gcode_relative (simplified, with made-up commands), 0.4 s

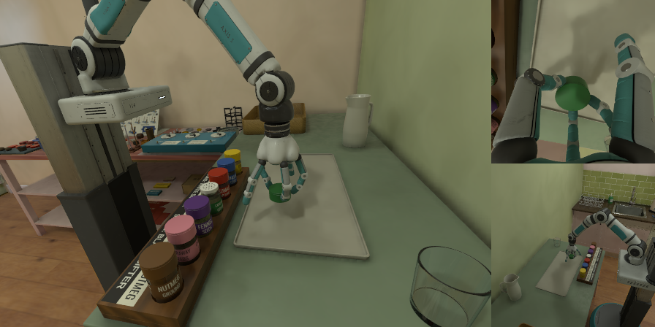R 621 -177 87, 1 0 -100, 81 -59 1, 50, tips 0 -33 145, 94 -31 143, 19 27 145, -20 27 145, -94 -30 143. Base. Camera 646 -690 390, -19 90 -40, 98 17 -9

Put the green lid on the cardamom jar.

G91 G1 X-80.7 Y-14.9 Z49.0 A-0.2 B-0.1 C32.1 S35.6
M100 (thumb) 0.0 -1.1 1.0
M100 (index) -1.5 0.4 0.6
M100 (middle) -0.1 1.1 0.0
M100 (ring) -0.3 0.9 0.1
M100 (little) 3.0 0.8 1.4
